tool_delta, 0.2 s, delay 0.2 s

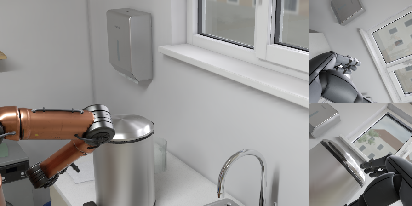R -277 739 1603, 46 58 67, 33 -81 48, 81, tips 13 -10 103, 18 89 104, 3 90 105, -11 90 102. L -614 259 1644, 96 -17 -23, -28 -42 -86, 81, tips 13 10 103, 18 -89 104, 3 -89 105, -11 -90 102. Camera 1972, -1 32 95, 100 2 0

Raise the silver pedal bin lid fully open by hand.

R530497531500500500500t500500500i500500500r500500500 L500500500
